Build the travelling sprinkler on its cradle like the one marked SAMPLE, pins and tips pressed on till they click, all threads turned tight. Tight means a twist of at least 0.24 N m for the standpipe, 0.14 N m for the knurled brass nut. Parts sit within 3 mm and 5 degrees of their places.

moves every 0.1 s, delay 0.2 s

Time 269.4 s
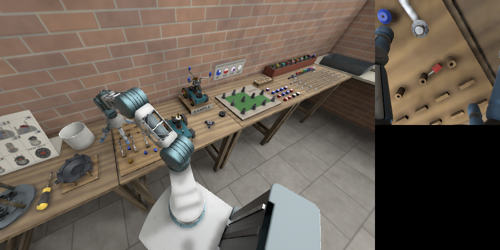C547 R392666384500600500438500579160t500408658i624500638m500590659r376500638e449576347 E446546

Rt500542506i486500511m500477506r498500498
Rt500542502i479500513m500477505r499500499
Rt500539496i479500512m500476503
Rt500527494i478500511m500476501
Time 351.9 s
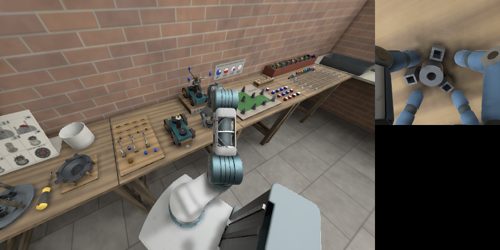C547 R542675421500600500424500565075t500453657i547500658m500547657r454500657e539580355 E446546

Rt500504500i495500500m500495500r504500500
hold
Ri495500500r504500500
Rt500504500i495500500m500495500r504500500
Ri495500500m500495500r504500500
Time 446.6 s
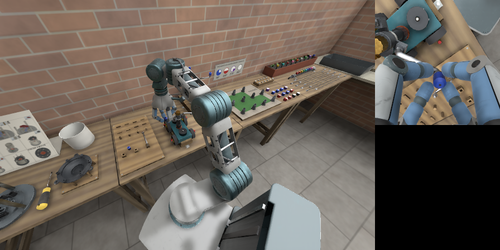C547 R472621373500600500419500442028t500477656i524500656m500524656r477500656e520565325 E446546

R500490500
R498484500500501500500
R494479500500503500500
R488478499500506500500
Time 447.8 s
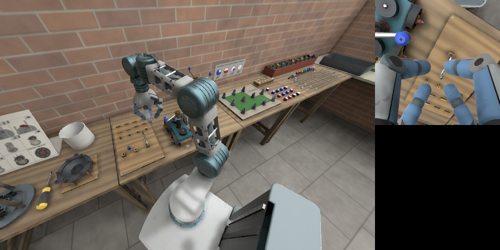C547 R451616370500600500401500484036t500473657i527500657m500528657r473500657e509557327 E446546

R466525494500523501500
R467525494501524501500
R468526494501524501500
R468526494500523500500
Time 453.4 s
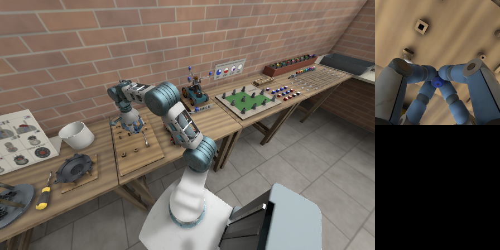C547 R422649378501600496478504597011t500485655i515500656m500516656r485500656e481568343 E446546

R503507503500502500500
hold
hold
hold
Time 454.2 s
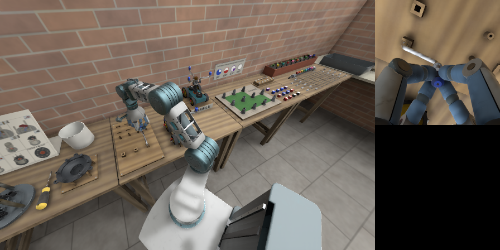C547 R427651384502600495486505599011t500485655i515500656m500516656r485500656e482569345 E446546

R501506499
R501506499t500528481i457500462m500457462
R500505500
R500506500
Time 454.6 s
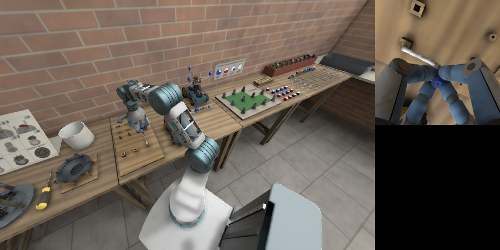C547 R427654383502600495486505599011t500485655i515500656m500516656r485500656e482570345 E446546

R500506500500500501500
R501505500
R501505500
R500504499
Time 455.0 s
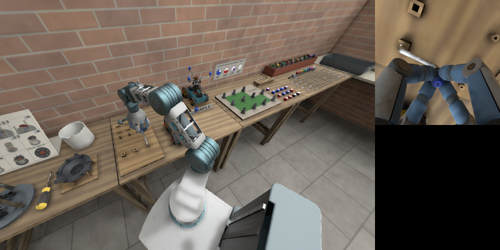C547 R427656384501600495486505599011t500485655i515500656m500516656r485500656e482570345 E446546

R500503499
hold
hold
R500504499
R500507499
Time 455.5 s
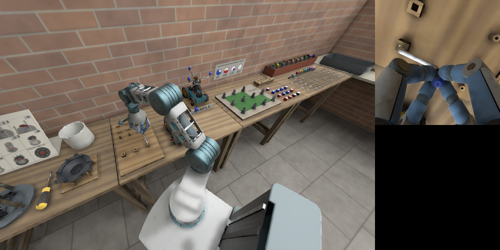C547 R427657384501600496486505599011t500485655i515500656m500516656r485500656e482571346 E446546

R500510499
R500512499
R501513499i456500461r544500461
R501511499t500529479m500456462
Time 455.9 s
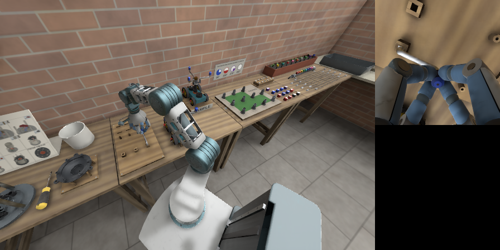C546 R427658384501600496486504599011t500485655i515500656m500515656r485500656e482571346 E446546

R501511499m500456461
hold
Rt500530479i455500460m500456460r544500460
hold
R501509499
R501504499
R500497500
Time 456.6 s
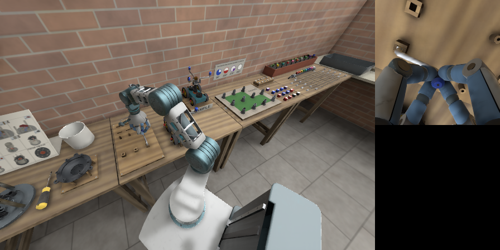C546 R427659384500600496486504599011t500485655i515500656m500515656r485500656e482571346 E446546

R500484501
R502470503t500530478m500455460r545500459
R509461508
R516458514501501500500e514493499
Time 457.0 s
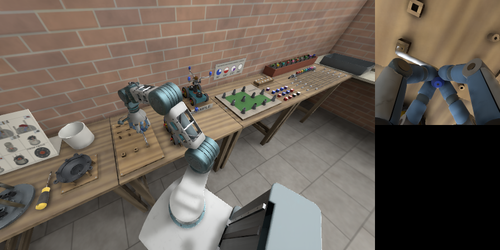C547 R428655384501600496486505599011t500485655i515500656m500515656r485500656e482570345 E446546

R522458519501502500500
R527460521501502500500
R528462524501502500500
R529464525501502500500
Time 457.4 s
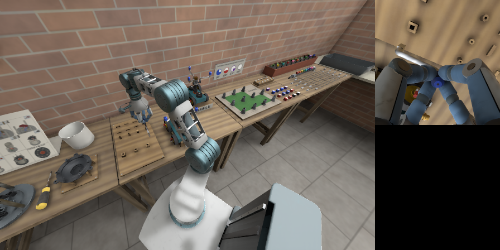C547 R435637390501600497488503599011t500485655i515500656m500515656r485500656e488567345 E446546

R530466525501502500500
R531468525501502500500e505489503
R528473523501502500500e496486497
R525478520e487488492
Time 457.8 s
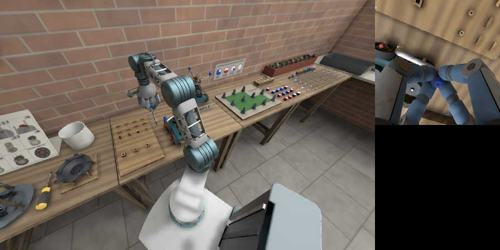C547 R448622401500600499491501600011t500485655i515500656m500515656r485500656e493563347 E446546

R526479519e489495498
R532478523500501500500
R538481528
R540492528
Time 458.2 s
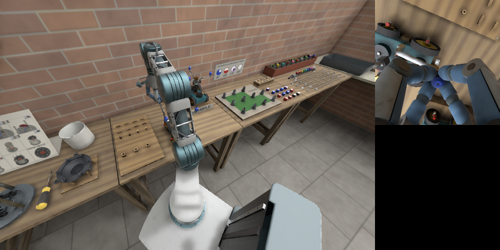C547 R460613410500600500492500600011t500485655i515500656m500515656r485500656e491558345 E446546

R534502523
R522508514
R511511506
R503508501
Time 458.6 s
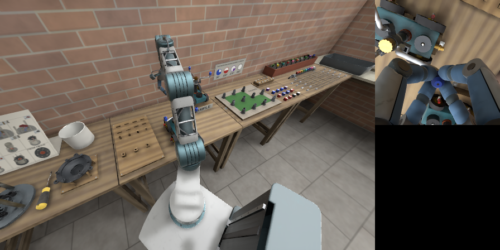C547 R474610420499600499493501600011t500485655i515500656m500515656r485500656e494561352 E446546

R500503500
hold
hold
hold
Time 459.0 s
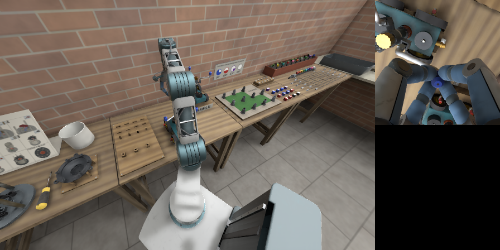C547 R476613421500600500493500600011t500485655i515500656m500515656r485500656e496562353 E446546

R499502500501499500500
R498504500500497500500
R498505500500498500500
R499505500
R500505499
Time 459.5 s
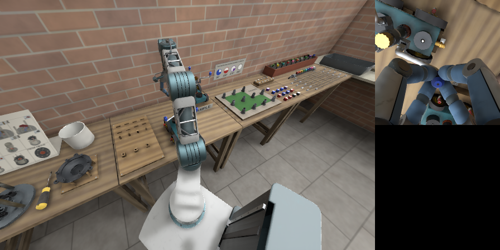C547 R476613421500600500491500600011t500485655i515500656m500515656r485500656e496561353 E446546

R500505499
R499505500
R500505500
R500505500
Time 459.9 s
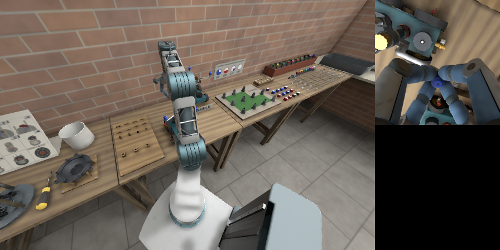C547 R475616420500600500491500600011t500485655i515500656m500515656r485500656e496561352 E446546

R500505499
R500505499
R500504499
R500503500
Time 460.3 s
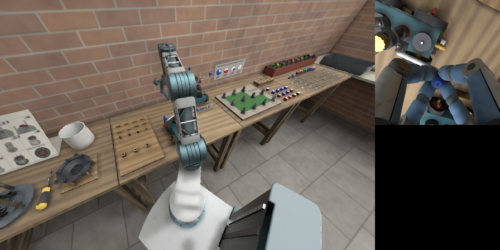C547 R475618420500600500491500600011t500485655i515500656m500515656r485500656e496561352 E446546

hold
hold
hold
R500500499500499500500
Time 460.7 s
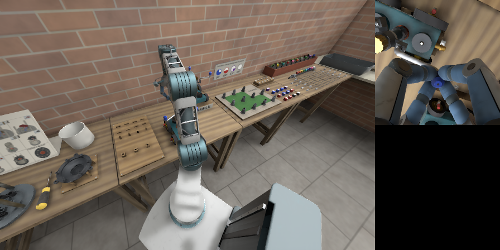C547 R475619420500600500490500600011t500485655i515500656m500515656r485500656e497561352 E446546

R499500499500498500500
R498500499500497500500
R498500498500497500500
hold
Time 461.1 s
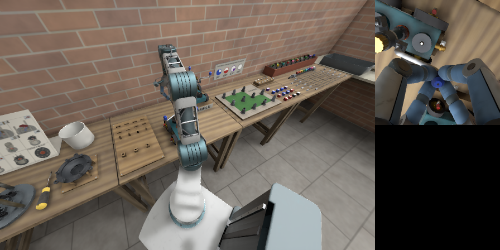C547 R475619420500600500489500599011t500485655i515500656m500515656r485500656e497561351 E446546

hold
R500501500
hold
hold
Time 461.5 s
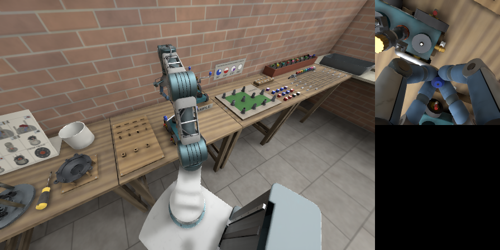C547 R475619420500600500487500599011t500485655i515500656m500515656r485500656e497561351 E446546

hold
Rt500524484i464500472m500464472r537500471
Rt500509496i486500493m500486493r514500493
Rt500499500i501500500m500501500r499500500
Rt500497500i503500500m500503500r497500500
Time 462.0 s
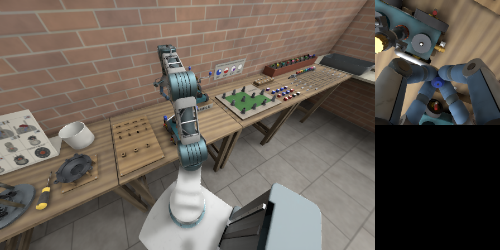C547 R475619420500600500487500599011t500485655i515500656m500516656r485500656e497561351 E446546

Rt500495499i505500499m500504499r495500499
Rt500481501i519500500m500518500r481500500
Rt500469502i532500501m500533500r468500501
Rt500468502i532500501m500533501r467500501
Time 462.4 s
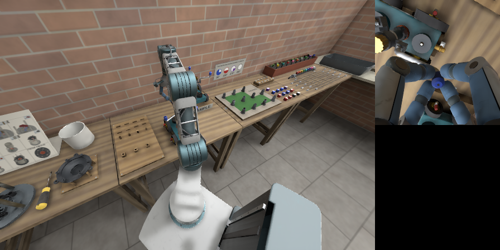C547 R475620420500600500487500599020t500481655i520500656m500520656r481500656e497561351 E446546

Rm500522501r478500501
Ri510500500
Rr496500500
Rm500501500
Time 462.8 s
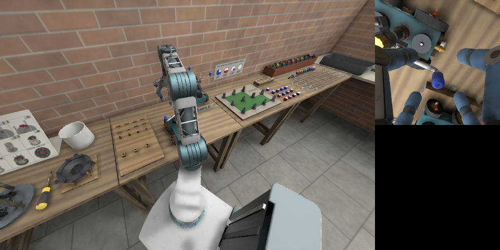C547 R475620420500600500487500599087t500447657i552500657m500553657r448500658e497561351 E446546

R500499500
R500495500
R500489499
R500480497
R499472493
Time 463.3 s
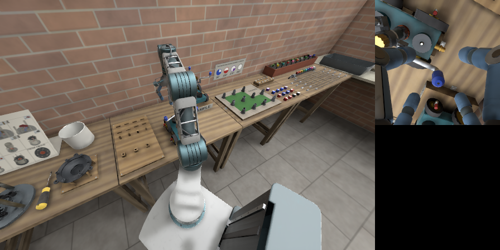C547 R475618420500600500487500599089t500446657i554500657m500554658r445500658e497561351 E446546

R499472479
R499475465
R500479455
R499483454
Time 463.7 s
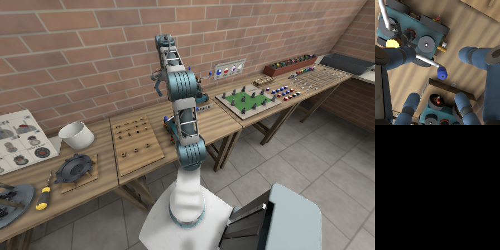C547 R474607413500600500486500599090t500446657i554500657m500554658r445500658e496559348 E446546

R499487458
R499490463e512495473
R499493473
R500496484
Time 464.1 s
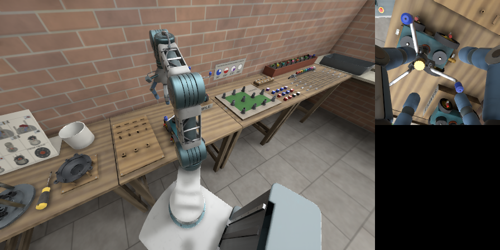C547 R474600395500600501487499599090t500446657i554500657m500554658r445500658e501554332 E446546

R499498493
hold
R500500500
hold
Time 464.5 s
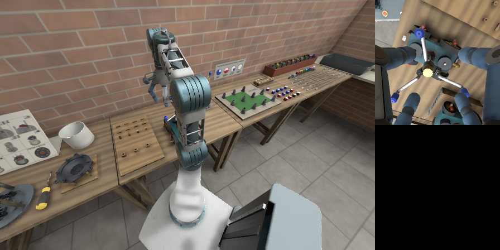C547 R474599389500600501487499599090t500446657i554500657m500554658r445500658e504553326 E446546

hold
hold
hold
hold
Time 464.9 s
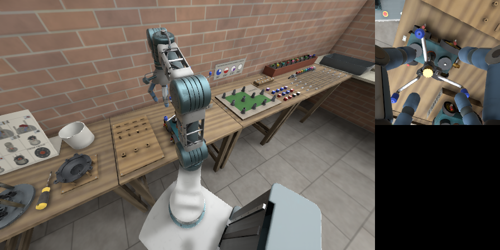C547 R474599389500600500487500599090t500446657i554500657m500554658r445500658e504553326 E446546

hold
hold
hold
hold
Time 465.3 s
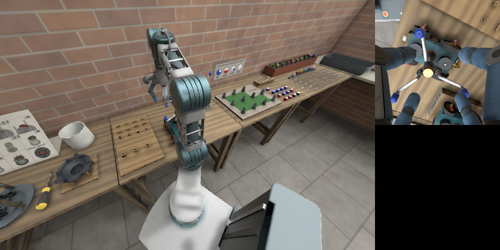C547 R474599389500600500487500599090t500446657i554500657m500554658r445500658e504553326 E446546

done
